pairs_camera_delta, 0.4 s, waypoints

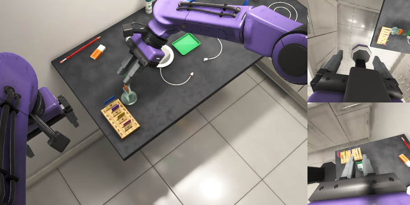R -78 -77 799, -57 67 47, -56 -74 37, 24. L -210 65 578, 0 43 90, 79 -55 27, 94. Camera 830, 0 -43 -90

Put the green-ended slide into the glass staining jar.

R: position x=+0 y=+5 z=+11 grip=-4 | L: position x=+0 y=+0 z=+0
